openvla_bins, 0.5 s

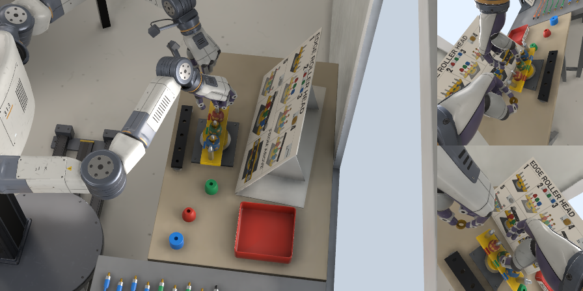R -13 -116 1995, 0 54 84, 96 -22 15, 47, tips 15 16 124, 23 78 125, 6 78 125, -10 40 66, -22 39 59. L -50 -204 2066, 1 54 84, -64 -65 42, 6, tips 16 -32 124, 16 -61 126, 7 -45 63, -10 -43 56, -22 -42 51. Base. Camera 1768, -1 -54 -84

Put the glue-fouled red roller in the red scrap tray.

133 148 172 129 125 122 127 128 128 128 128 128 128 128 128 128 128 128 128 128 128 128 128 128 128 128 128 128 0 128 128 128 128 128 128 128 128 128 128 128 128 128 128 128 128 128 128
